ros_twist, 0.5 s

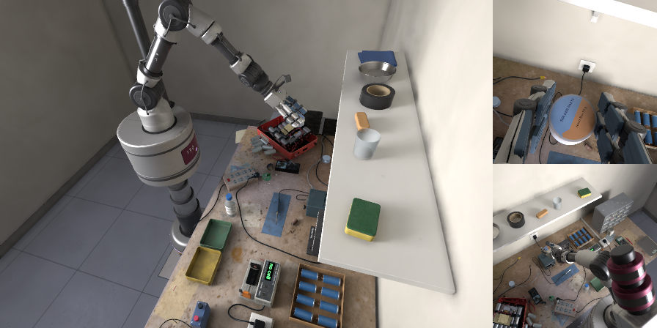R 649 102 539, 74 2 -67, 3 -100 0, 55. Camera 780 -834 1179, -27 67 -69, 95 31 -8

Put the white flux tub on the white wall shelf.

twist: {linear: {x: 0.146, y: -0.026, z: 0.170}, angular: {x: 0.01, y: 0.01, z: 0.53}}
gripper: {position: 0.049}
